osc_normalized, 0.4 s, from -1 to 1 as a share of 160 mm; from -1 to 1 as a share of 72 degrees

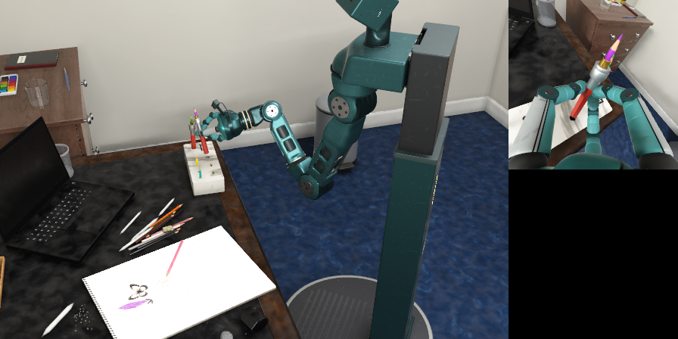R 579 -64 135, 90 -8 -44, -17 -97 -17, 6, tips 0 -21 153, 5 3 146, -6 4 147. Base. Camera -240 1485 1145, 32 -77 -56, -93 -37 -1

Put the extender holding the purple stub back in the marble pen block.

[-0.020, 0.009, -0.077, 0.000, 0.000, 0.000, 1.00, 0.000, 0.000, 0.000, 0.000, 0.000, 0.000, 0.000, 0.000, 0.000, 0.000, 0.000, 0.000]
